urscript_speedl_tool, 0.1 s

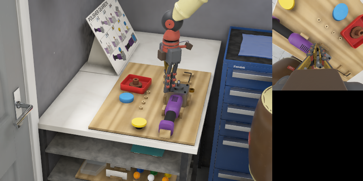R 148 848 1604, 0 100 0, -44 0 90, 6. Base. Camera 943, 1 48 88, 100 -2 0

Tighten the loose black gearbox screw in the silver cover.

speedl(in_tool([0.007, 0.015, 0.001, 0.01, 0.01, 2.11]), a=5)
rq_move(255)
set_base([0.000, 0.000, 0.00])
